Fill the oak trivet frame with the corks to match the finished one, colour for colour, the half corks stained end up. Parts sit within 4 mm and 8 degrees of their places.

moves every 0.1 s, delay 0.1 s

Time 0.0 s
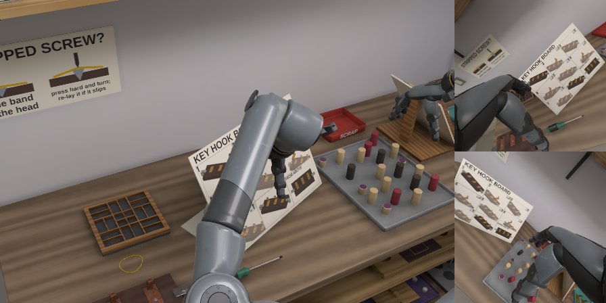C537 R617677511500600500441500581096t517487622i529606624m506607625r482607621e701683472 L520677460500600500559500420096t517513622i529394623m506393625r482393621e498661365

hold
B504500498
B514500494
B527500487
B540499481
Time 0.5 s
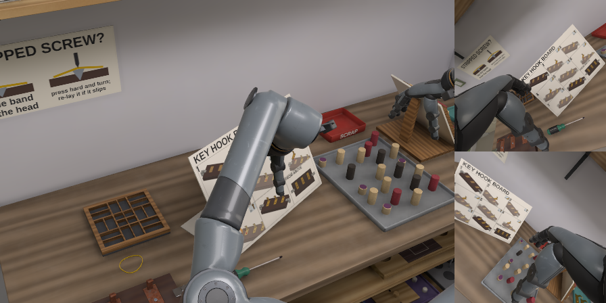C537 R616676515499600501442499582096t517487622i529606624m506607625r482607621e700683475 L519676465500600500558500419096t517513622i529394623m506393625r482393621e494661372

B550499476
R500502503 B557499474
B561498473
B562498472
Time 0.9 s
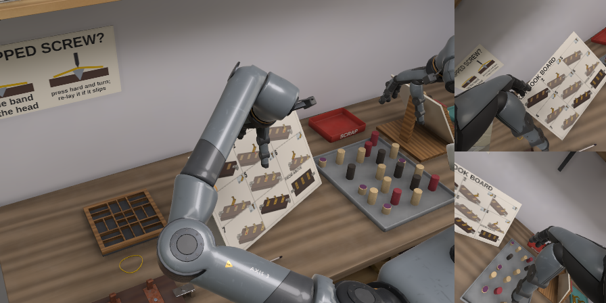C537 R614677536500600500449500586096t517487622i529606624m506607625r482607621e695684489 L513677494500600500552500414096t517513622i529394623m506393625r482393621e482661402

L501500501 B558498474
B552499479
B543499482
R500498497 L500498496 B532499487
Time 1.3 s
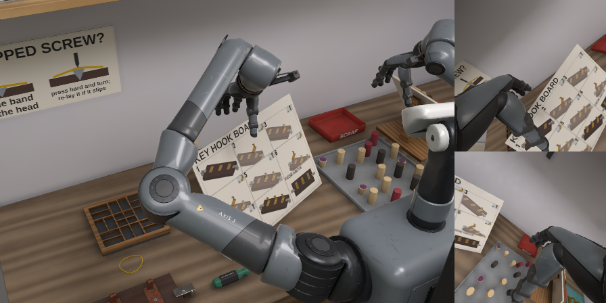C537 R613677554500600500454500589096t517487622i529606623m506607625r482607621e691684499 L510677519500600499546499411096t517513622i529394623m506393625r482393621e474661426

R500498497 B519500491
hold
hold
hold
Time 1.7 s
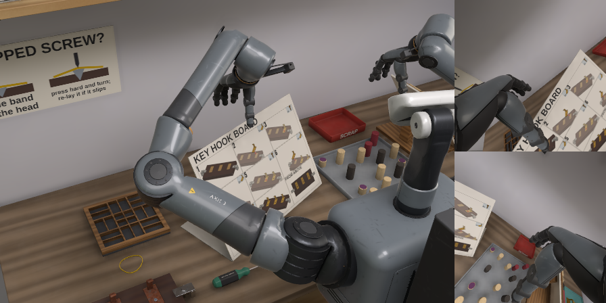C537 R613677560500600500456500590096t517487622i529606623m506607625r482607621e690683505 L509677526500600500544500410096t517513622i529394623m506393625r482393621e470661437

hold
hold
hold
hold
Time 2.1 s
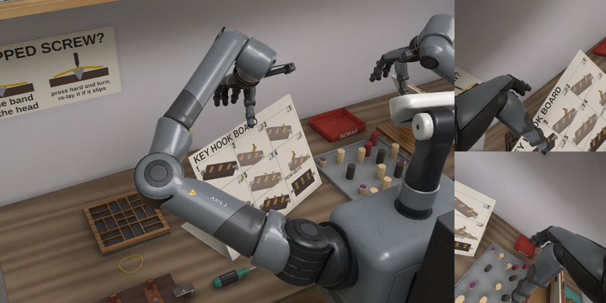C537 R613677560500600500456500590096t517487622i529606623m506607625r482607621e690683505 L509677526500600500544500410096t517513622i529394623m506393625r482393621e470661437

hold
R507497503499502501500
R514496507498504502500
R525497512497508504500
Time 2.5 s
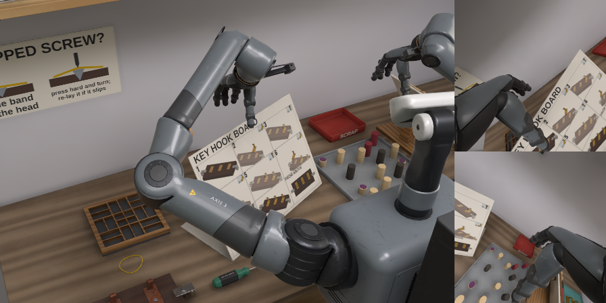C537 R616676561498600499459500591096t517487622i529606623m506607625r482607621e690684505 L509677526500600500544500410096t517513622i529394623m506393625r482393621e470661437

R534498516497511505500
R541500519496513506500
R544501521495513506500
R545503522495513506500e509501488
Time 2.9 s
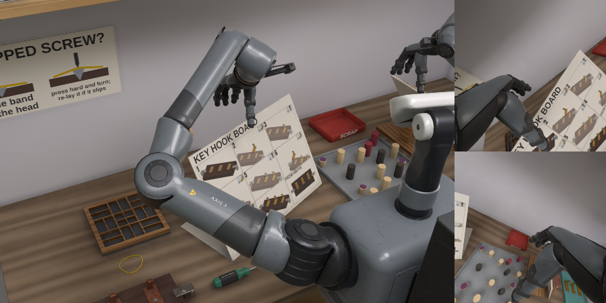C537 R633676569488599494476503597096t517487622i529606623m506607625r482607621e692689502 L509677526500600500544500410096t517513622i529394623m506393625r482393621e470661437

R545503522496513506500e510497487
R545503521496513506500
R545504521496512506500
R545505521496512506500
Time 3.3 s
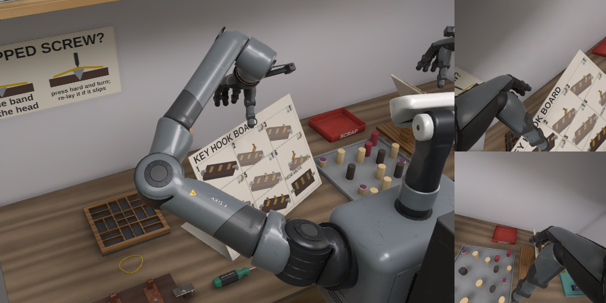C537 R652677578477597490494509599096t517487622i529606623m506607625r482607621e695689498 L509677526500600500544500410096t517513622i529394623m506393625r482393621e470661437

R545506521495513506500
R545506521495513505500
R545506521496513505500
R544507521496513506500
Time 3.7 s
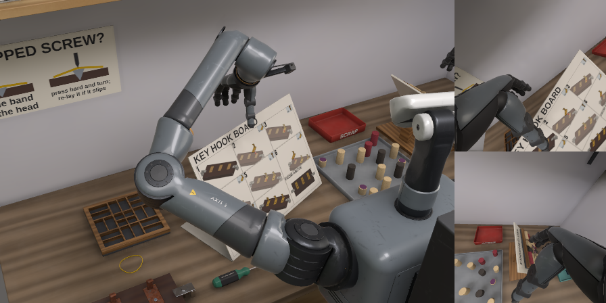C537 R671680588466593488512517598096t517487622i529606623m506607625r482607621e695687499 L509677526500600500544500410096t517513622i529394623m506393625r482393621e470661437

R543508520496512506500
R539508518497512505500
R534508516497511504500
R524507512498507503500
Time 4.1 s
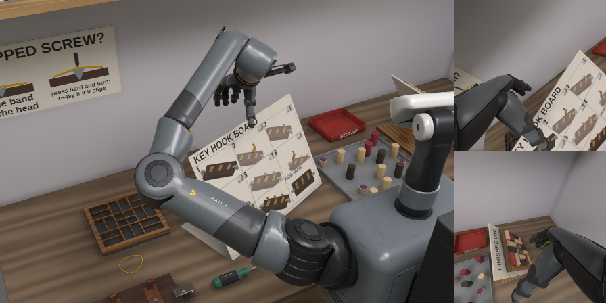C537 R686683595457589490526523594096t517487622i529606623m506607625r482607621e693684501 L509677526500600500544500410096t517513622i529394623m506393625r482393621e470661437

R515507507499504501500
R507504504
R502501501
hold
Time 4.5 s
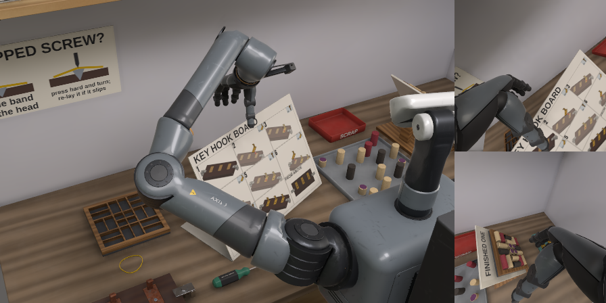C537 R692686598454588490530526592096t517487622i529606623m506607625r482607621e692682503 L509677526500600500544500410096t517513622i529394623m506393625r482393621e470661437

hold
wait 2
R500500500m500499500
Rm500485500r501492501
Rm500453486r503463497
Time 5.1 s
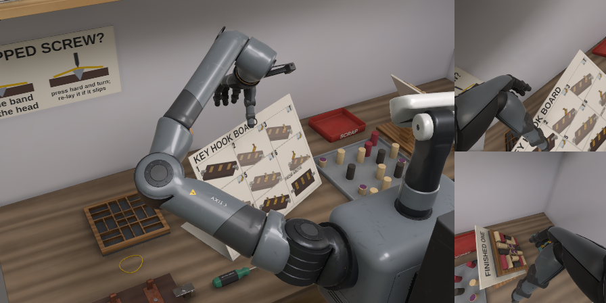C537 R692685598455589490530525592096t517487622i529606623m506606625r482606621e692682503 L509677526500600500544500410096t517513622i529394623m506393625r482393621e470661437

Ri500499500m500446466r505438472
Rm500460455r504448451
Rm500483466r501475456
Rm500495484r500495477
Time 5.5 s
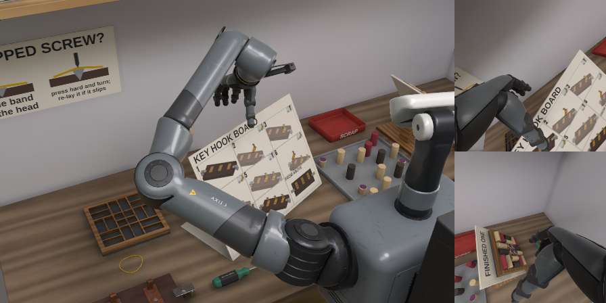C537 R692686598455589490530525592071t517487622i529605624m506545580r487540577e692682503 L509677526500600500544500410096t517513622i529394623m506393625r482393621e470661437

hold
Rr500500495
Rr500501496 Lm500501500
Lm500515500r501508501
